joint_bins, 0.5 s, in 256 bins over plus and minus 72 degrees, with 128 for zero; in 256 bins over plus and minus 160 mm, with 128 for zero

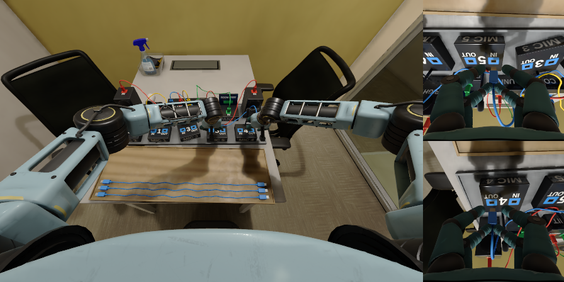R joints 86 42 -115 92 -121 50 158, 574 -211 119, 42 -1 -91, 3 100 0, 26, tips 19 -21 131, 19 21 131, -19 7 129, -19 -11 130. L joints 74 9 -99 71 53 -65 -17, 576 -1 118, 42 0 -91, 0 100 0, 26, tips 19 21 131, 19 -21 131, -19 -9 130, -19 9 130. Torso joints 751. Base. Head 0 57. Camera 124 -1 687, 54 0 -84, 0 -100 0

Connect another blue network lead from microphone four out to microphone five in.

124 126 127 124 124 124 128 58 128 128 128 128 128 128 128 128 128 128 128 128 126 128 121 130 117 133 140 58 128 128 128 128 128 128 128 128 128 128 128 128 128 128 128 128 128 128
